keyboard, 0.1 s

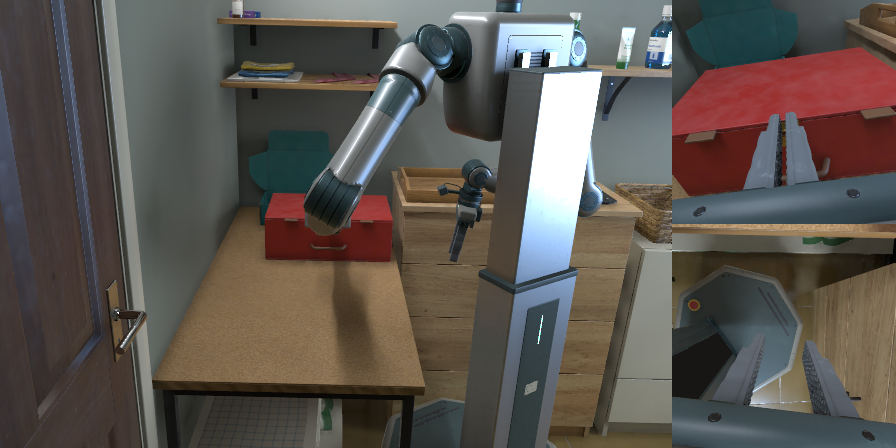R 372 679 1640, -15 99 8, 16 -6 99, 44. L -10 596 1720, 0 27 96, 100 0 0, 6. Base. Camera 1548, 1 34 94, 100 -2 0

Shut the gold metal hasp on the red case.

L> a1 f5 z2
